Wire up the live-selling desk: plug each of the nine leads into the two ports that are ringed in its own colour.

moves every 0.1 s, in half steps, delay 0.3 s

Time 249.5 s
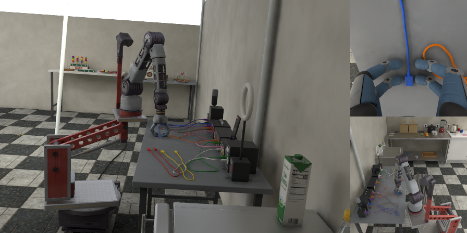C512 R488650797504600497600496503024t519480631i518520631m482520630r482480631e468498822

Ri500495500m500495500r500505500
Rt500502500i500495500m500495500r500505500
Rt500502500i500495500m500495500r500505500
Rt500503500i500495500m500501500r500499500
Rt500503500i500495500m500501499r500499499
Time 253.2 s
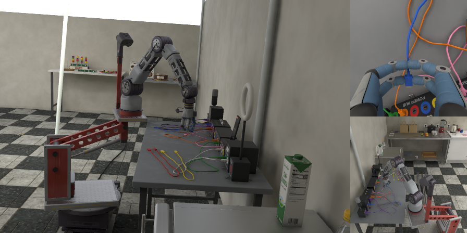C512 R537634777503600500534499594000t518494629i518504630m482514629r482486630e485508822

R561520492499474499500
R545516496
R530510499
hold
hold
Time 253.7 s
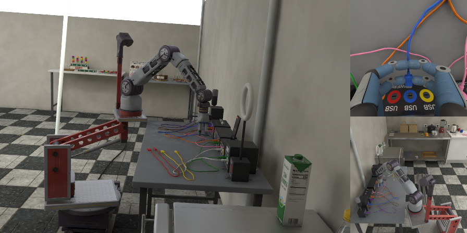C512 R557638772503600500498500600000t518494629i518504630m482514629r482486630e496520819

hold
hold
R507500502501500499500
R517500503
R520500503501500499500
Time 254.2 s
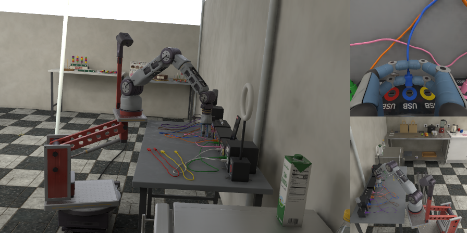C512 R559639772504600500498500600000t518494629i518504630m482514629r482486630e497521819

R517500501
R513500499
R511502500
R514500500
R517500501
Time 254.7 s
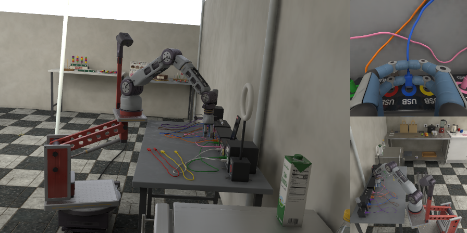C512 R563639772505600501499499600000t518494629i518504630m482514629r482486630e498523819

R520500501
R523500501
R521500499
hold
hold
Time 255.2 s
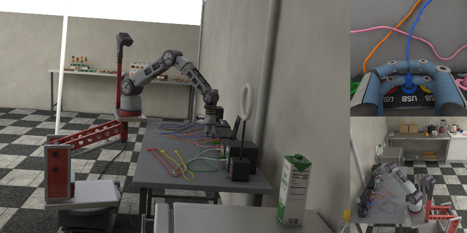C512 R566639773505600501498499600000t518494629i518504630m482514629r482485630e500525819

R506500500
R500500500
R499500501
hold
R499500501
hold
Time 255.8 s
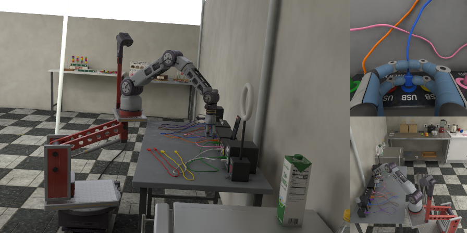C512 R566639773505600501498499600000t518494629i518504630m482513629r482485630e500525819

hold
R500500500t500522481i500467467m500467471r500535469
R503500500t500509492i500483485m500479486r500522485
Rt500493499i500506498m500499498r500503497
Rt500486502i500516501m500507501r500494500
Rt501486501i500518501m500508501r500493500
Rt501490502i500514502m500508502r500493501
Rt500497501i500505501m500504501r500497501
R499498499t500501500m500501500
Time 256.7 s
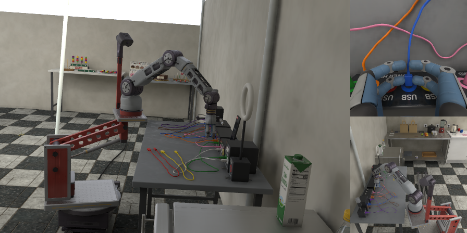C512 R566639773505600501498499600018t518482630i518516630m482518630r482482630e500525819

R493490498i500499500m500499500r500501500
R486480500500504500500
R482468501500518500500
R479462498500538500500i500499500
R468470486500564500500
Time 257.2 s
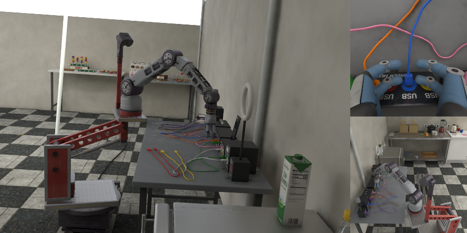C512 R565637773505600501499499600025t519480630i518521631m482521631r482479631e499523819

R457482469499584501500
R445492453500602503500
R441496443501614501500
R437500436501618501500
R436502432501620501500
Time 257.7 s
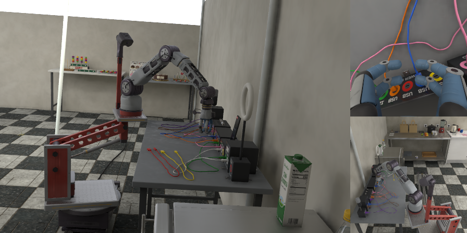C512 R556631767504600498554499584024t519480630i518520631m482520631r482479631e493517819

R434502430501620501500
R433502429500620500500
R433504429499618501500
R433504429501620501500
R436506429501620501500
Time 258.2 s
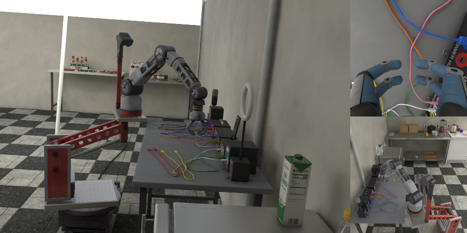C512 R538631748501600497599499486024t519480630i518520631m482520631r482479631e485518810

R436504429500620500500
R436506429499618499500
R433508429499620499500
R433512429500620500500
R434512430500620500500
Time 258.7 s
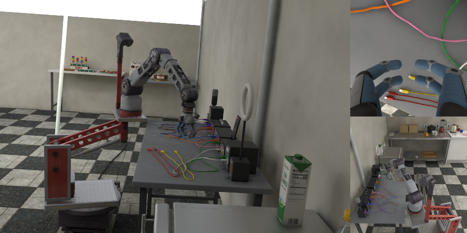C512 R523632732499600499548500412024t519480630i518520631m482520631r482479631e478523800

R436516432499618499500
R440520436497618500500
R447524443497610500500
R456526453499598499500
R468524467499578499500
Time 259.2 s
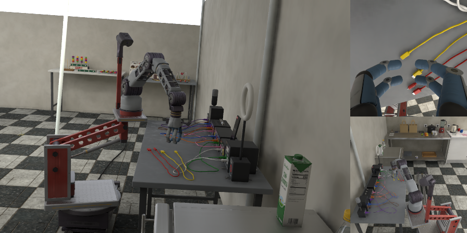C512 R506637713499600500441500419024t519480630i518520631m482520631r482479631e470531790

R479522478500558500500
R492514488499532501500
hold
hold
hold
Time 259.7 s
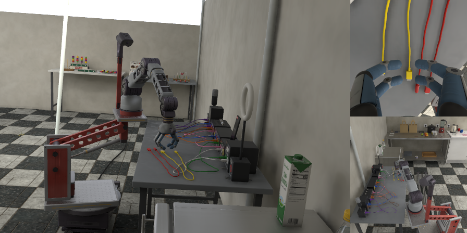C512 R500642706500600500409500459024t519480630i518520631m482520631r482479631e466538784

R500514500503498500500
R501528499
R501538499504500502500
R500532500504500502500
R500526500
R500520500
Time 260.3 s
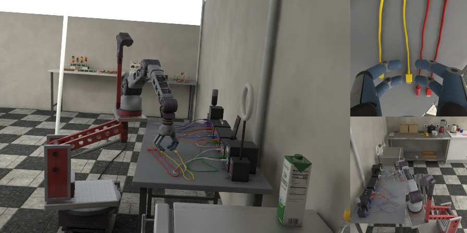C512 R500645706500600501409500459024t519480630i518520631m482520631r482479631e467542783

hold
R500506500
hold
hold
hold
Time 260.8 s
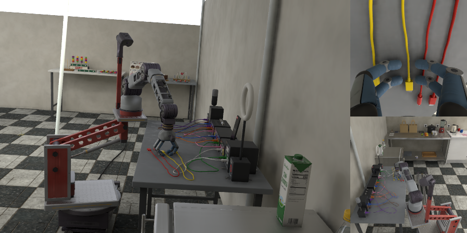C512 R500650706499600503409500459024t519480630i518520631m482520631r482479631e467545782

hold
Rt500503500i500496500m500496500r500504500
Rt500504500i500495500m500495500r500505500
Rt500504500i500495500m500495500r500505500
Rt500503500i500495500m500495500r500505500
Rt500503500i500495500m500495500r500505500
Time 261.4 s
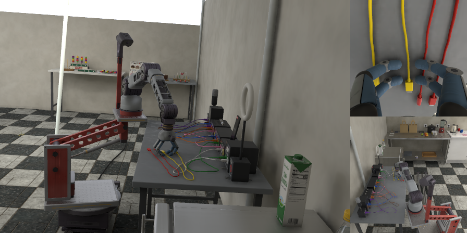C512 R500650706499600503409500459021t519481630i518519631m482519631r482481631e467545782

Rt500503500i500495500m500495500r500505500
Rt500503500i500495500m500495500r500505500
Rt500504500i500495500m500495500r500505500
Rt500504500i500495500m500495500r500505500
Rt500504500i500495500m500495500r500505500
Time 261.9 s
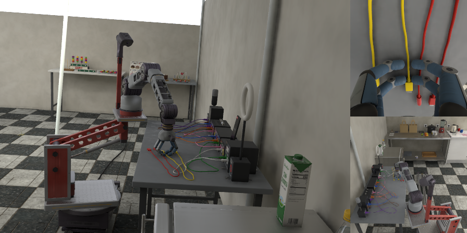C512 R500650706499600503409500459010t519486631i518512631m482512631r482488631e467545782

Rt500504500i500495500m500500499r500500499
Rt500504500i500495500m500500499r500500499
Rt500505500i500495500
Rt500505499i500499499
Rt500504497i500493496m500494497r500506497
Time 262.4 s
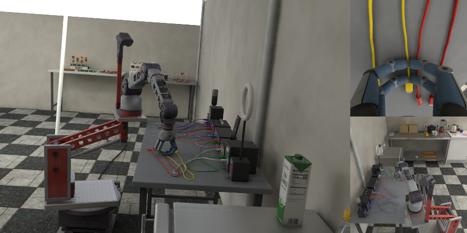C512 R500650706499600503409500459000t519491631i518506631m482509631r482491631e467545782

R500504500501500501500t500505496i500491494m500493496r500507496
Rt500505496i500490494m500492496r500508496
R500502500t500506496i500490494m500491496r500509496
Ri500489494m500490495r500510495
R500496500t500507495i500488493m500490494r500511494
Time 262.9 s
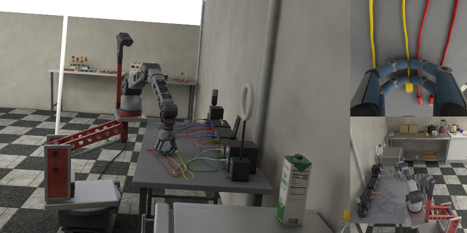C512 R500650706499600503409500459000t519493632i518506632m482509631r482491631e467546782

R500490500500498500500i500487492m500489493
R501482501500488500500t500508494m500488492r500512492
R503474503499476499500t500509494i500486491m500487492r500513492
R504468504499462499500i500485490r500514491
R504464507499450499500t500510493i500484490m500486491
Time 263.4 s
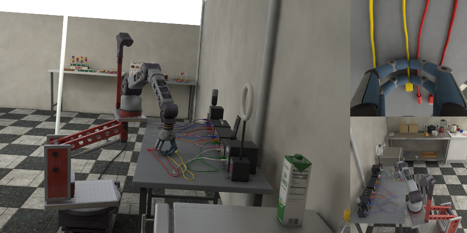C512 R500649706498600503409500458000t519492632i518506632m482509631r482492631e467545782

R508462512500440500500i500484489m500485490r500515490
R511458514499432499500t500511492i500483488r500516489
R518464527500430500500i500482488m500484489r500517489
R522470537500430497500t500512491i500481487m500483488r500517488
R528478548501430499500i500481486m500482488r500518488
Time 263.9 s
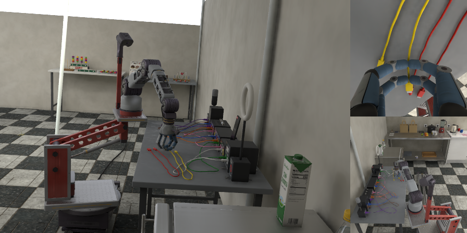C512 R501640708498600501433500426000t519493632i518506632m482509631r482492631e467537786

R530484552501428499500t500513490i500480485m500481487r500519487
R534490556501428499500
R531492556500428497500t500514490i500479484m500480486r500520486
R534494556500430497500t500514489i500478483m500479485r500521485
R532494555501430499500
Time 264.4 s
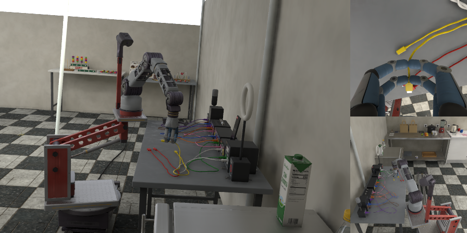C512 R508634720499600500495500400000t519493631i518506632m482509631r482492631e470527793

R531496556501430499500t500515489i500477482m500478484r500522484
R531498556503428497500t500516488i500476481m500477483r500523483
R532498558503428497500r500524482
R532498555501428499500t499516487i500475480m500476482
R532498555501430499500t499517487i500474479m500475481r500525481
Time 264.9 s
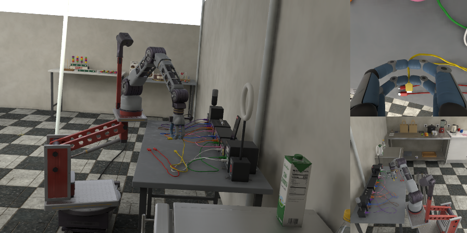C512 R516633734501600500553500415000t519493631i518506632m482509631r482491631e474519801

R531498556501430499500t500517486i500474478m500475480r500525480
R531502556504430499500m500474479r500526479
R531498556503428500500t500518485i500473477r500527478
R532500555503428500500t500519485i500472476m500473478
R534500556501428499500t500519484i500472475m500472477r500528477
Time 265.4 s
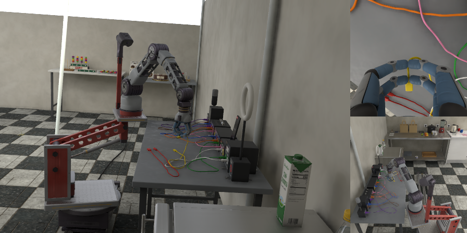C512 R523633747501600502590500456000t519493631i518506631m482509631r482491631e478515808

R534502553503430500500i500471475
R534502556503430500500t500520484i500471474m500471476r500529476
R535502555503430500500t500520483i500470473m500471475r500529475
R535502555503428500500t500521482i500470472m500470474r500530474
R535502555503428500500i500469471m500470473r500531473
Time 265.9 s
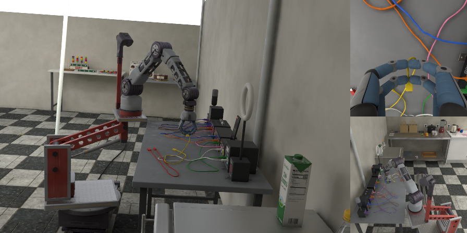C512 R532633762499600504597500523000t519493631i518506631m482508631r482491631e482512815

R535502552503430500500m500469472r500531472
R535504549501430501500t500522481i500468470
R538506546501430501500i500468469m500468471r500532471
R538510538501430501500t500523480i500467468m500468470r500532470
R539512527501430501500i500467467m500467469r500533469
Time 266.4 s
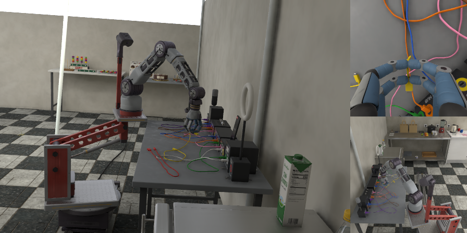C512 R541634776496600503566500575000t519493631i518506631m482508631r482491631e488511821

R538514517501434501500t499523479r500533468
R535512511501442501500i500466466m500467468
R531512507500454500500t499524478i500465465m500466467r500534467
R527510505500466500500i500465464m500466466r500534466
R523506504500482500500t500524477m500465465r500535465
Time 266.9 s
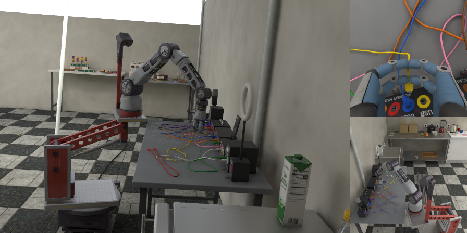C512 R550636782493600501519500598000t519494631i518506631m482509631r482491631e495515825

R516506502i500465463
R508504500t500525476i500465462m500465463r500536463
Rm500464463
Rt500526475i500464461m500464462r500536462
Ri500464460m500464461r500537461
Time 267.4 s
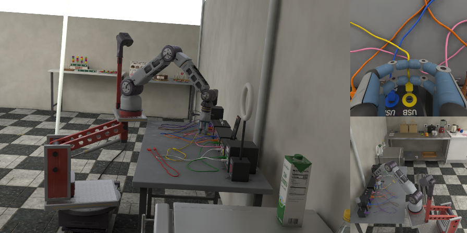C512 R555638783493600500498500600000t518494631i518505631m482509631r482491631e498518825

hold
R501500501500500492500
R504504502502500479500
R506502500504502475500
R510502499
R511500500
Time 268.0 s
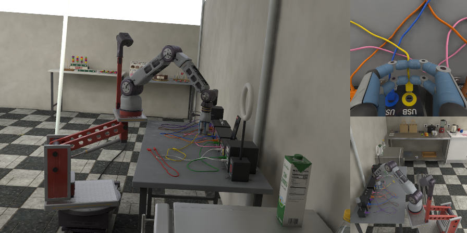C512 R556639783501600501499499600000t518493631i518505631m482509631r482492631e497516825

hold
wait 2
R503500500
R504500499
R507500499
R508500500
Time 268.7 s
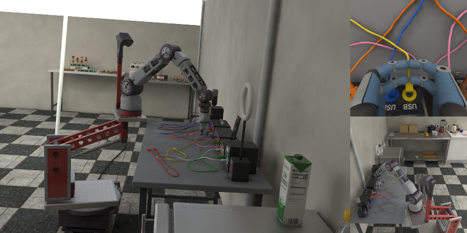C512 R558639783505600502499498600000t518493631i518505631m482509631r482492631e496516824

R511500500
R511500500
R510498499t501525477i500465463m500465465r500534465
R508496500t501523479i500467467m500467469r500532469
R506496500499500499500t500522481i500469470m500469472r500530472
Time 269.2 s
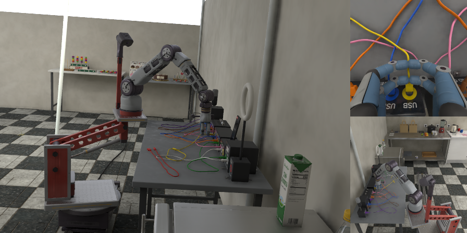C512 R559639783505600502499498600000t518494631i518505631m482508631r482493631e497517824

Rt500520484i500471474m500472476r500528476
Rt500517486i500474478m500475480r500525480
Rt500515488i500476481m500478483r500522483
R507496499t499513490i500479485m500481487r500519487
R513496499t499511492i500483488m500484490r500516490
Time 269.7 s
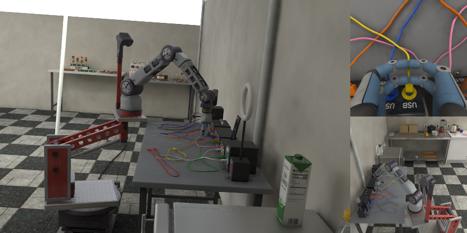C512 R560639784504600502499498600000t519494632i518505632m482508631r482493631e497517824

R518496499t500509494i500486491m500487492r500513492
R523496498t500509493i500485490m500486491r500514491
R518498499t500510493i500484489m500485490r500515490
Rt499511492i500483488r500516489
Rm500484489
Rt500512491i500482487m500483488r500517488
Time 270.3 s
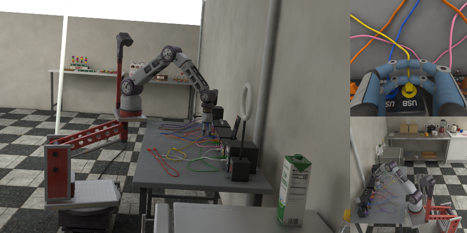C512 R561639783504600502499498600000t519493632i518505632m482508632r482492632e498518824

Ri500481486m500482488r500518488
Rt500513490i500480485m500481487r500519487
Rm500481486r500519486
Rt499514490i500479484m500480486r500520486
R507498499t499514489i500478483m500479485r500521485
R500496500m500479484r500521484
R497498500t500515488i500477482m500478484r500522484
Rt500516488i500476481m500477483r500523483
R500500500t500516487i500476480m500477482r500523482
Ri500475479m500476481r500524481
Rt499517487i500474479
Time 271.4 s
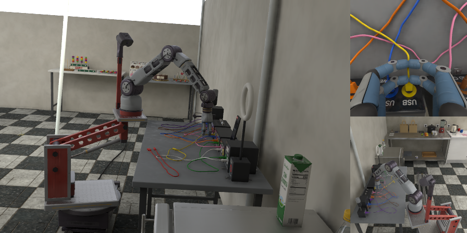C512 R561639784505600501499499600000t519494632i518505632m482508632r482492632e497518825

Rt499517486i500474478m500475480r500525480
Rt500518485i500473477m500474479r500526479
R499498499
Ri500472476m500473478r500527478
Rt499519484i500471475m500473477r500527477
Ri500471474m500472476r500528476
Rt500520483i500470473r500528475
Rm500471475r500529475
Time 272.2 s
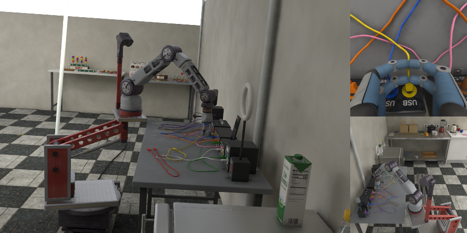C512 R561639783505600501499499600000t519494632i518505632m482508631r482493631e498518825

Rt500518485i500473476m500474478r500526478
R500498500t499508491i500486487m500486488r500514488
Rt500495497i500504496m500502497r500498497
Rt500491499i500511499m500508499r500491499
Rt500490500i500512500m500509500r500490500
Rm500508501
R497494500t500498501i500504501m500503501r500497501
R494482500
R483468499t500501500i500499500r500501500
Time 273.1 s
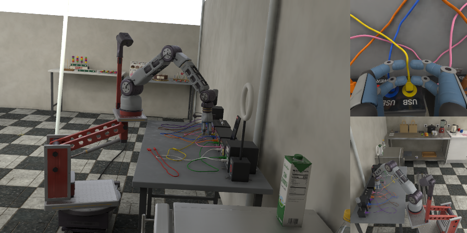C512 R561639783505600501499499600014t519484630i518515630m482515630r482485630e497517825

R469460499
R448460500
R426470501
R404478500
R391482498
